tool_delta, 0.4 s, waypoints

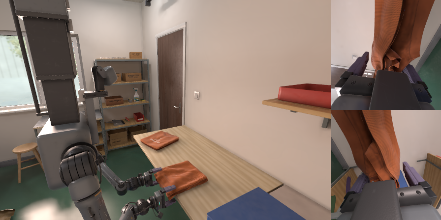R 39 792 833, 90 0 44, 0 -100 0, 94. L -52 800 1027, 90 1 44, -1 100 0, 94. Base. Camera 1587, 0 27 96, 100 2 0

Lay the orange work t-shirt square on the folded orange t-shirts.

R499515489500500500500 L499477485501500500500 B500500500
